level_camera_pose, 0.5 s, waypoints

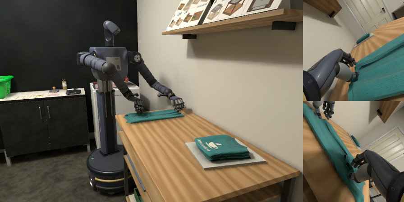R -95 461 1414, 17 87 -47, 70 -44 -56, 23, tips 15 28 124, 21 66 125, 4 65 125, -13 66 122, -27 68 109. L 203 464 1461, 20 81 -55, -33 58 75, 22, tips 15 -28 125, 21 -65 126, 4 -66 125, -12 -66 122, -28 -67 110. Base. Camera 1300, 0 26 97, 100 1 0
R476615604517587453570456444023t500500500i500500500m500500500r500500500l500500500 L551616615520581445467558575022t500500500i500500500m500500500r500500500l500500500 B500500500

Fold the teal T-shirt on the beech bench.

R475612609514592463571464439022 L549612619517587453465550579022m500499500r499500500
